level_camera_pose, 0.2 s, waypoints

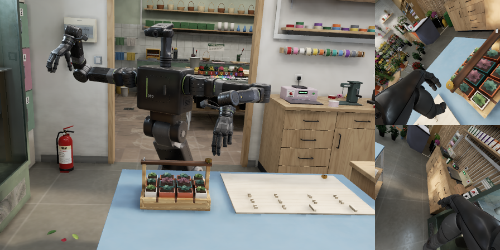R -656 211 1819, 0 100 0, -47 0 -88, 96, tips 15 -12 123, 21 106 124, 4 106 125, -13 107 122, -28 104 102. L 146 446 1309, 0 100 0, 24 0 97, 38, tips 16 -20 124, 24 -74 125, 6 -73 126, -10 -40 66, -21 -40 59. Base. Camera 657, 1 26 97, 100 -5 0
R336553705500600500453500412096t500500500i500500500m500500500r500500500l500500500 L537611577500600500524500597038t500500500i500500500m500500500r500500500l500500500 B500500500

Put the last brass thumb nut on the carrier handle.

L550613583500600500517500599038i500499500
